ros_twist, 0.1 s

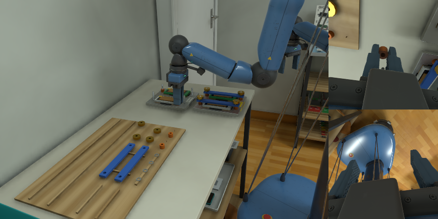R 243 -262 81, 0 0 -100, -26 -97 0, 94. L 397 399 96, 3 3 -100, 36 -93 -2, 17. Base. Camera -324 1152 567, 66 -61 -44, -70 -71 -6

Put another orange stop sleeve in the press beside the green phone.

right_twist: {linear: {x: 0.000, y: 0.000, z: 0.000}, angular: {x: 0.00, y: 0.00, z: 0.00}}
right_gripper: {position: 0.094}
left_twist: {linear: {x: 0.144, y: -0.268, z: 0.004}, angular: {x: -0.03, y: 0.05, z: -0.02}}
left_gripper: {position: 0.010}
cmd_vel: {linear: {x: 0.000, y: 0.000}, angular: {z: 0.00}}
